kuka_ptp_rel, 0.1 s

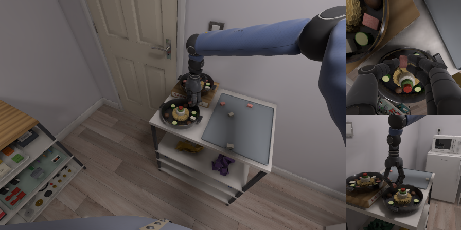R joints 98 1 -115 75 -68 13 -57, 831 143 82, 0 0 -100, -74 -67 0, 18, tips 0 -21 176, 15 20 178, -15 19 178. Torso joints 725. Camera 133 24 738, 63 22 -75, 32 -95 0

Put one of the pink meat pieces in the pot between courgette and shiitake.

GRIP(3.2)
